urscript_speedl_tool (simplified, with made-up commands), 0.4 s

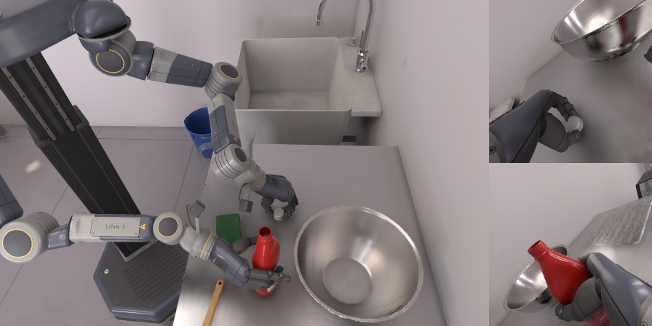R 10 680 322, 90 34 28, 30 0 -95, 67, tips 15 5 124, 21 103 125, 4 72 125, -12 73 122, -28 84 109. L 33 775 499, 0 100 0, -100 0 -6, 22, tips 15 -27 124, 25 -65 125, 7 -63 125, -10 -40 59, -21 -40 53. Camera 793, -6 75 66, 100 8 0

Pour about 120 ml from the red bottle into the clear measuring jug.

right: speedl(in_tool([0.000, 0.000, 0.000, 0.00, 0.00, 0.00]), a=5)
right: rq_move(88)
right: set_thumb([0.000, 0.000, 0.000])
right: set_index([0.000, 0.000, 0.000])
right: set_middle([0.000, -0.016, 0.000])
right: set_ring([0.000, 0.005, 0.000])
right: set_little([0.000, 0.000, 0.000])
left: speedl(in_tool([0.000, 0.000, 0.000, 0.00, 0.00, 0.00]), a=5)
left: rq_move(235)
left: set_thumb([0.000, 0.000, 0.000])
left: set_index([0.000, 0.000, 0.000])
left: set_middle([0.000, 0.000, 0.000])
left: set_ring([0.001, -0.002, -0.001])
left: set_little([-0.001, -0.002, -0.003])
